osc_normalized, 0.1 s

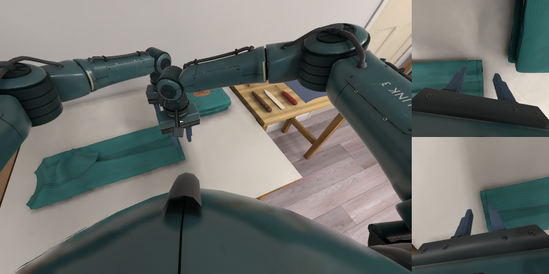R 447 36 862, -2 0 -100, -28 96 1, 35. L 584 84 847, -1 0 -100, -1 -100 0, 60. Base. Head -6 52. Camera 104 -8 1301, 62 -6 -78, -10 -100 0

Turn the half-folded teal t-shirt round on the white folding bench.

[-0.001, 0.015, 0.001, 0.001, 0.003, 0.006, 0.36, 0.000, 0.000, 0.000, 0.000, 0.000, 0.000, -0.10, 0.000, -0.006, -0.007, 0.000, 0.000]
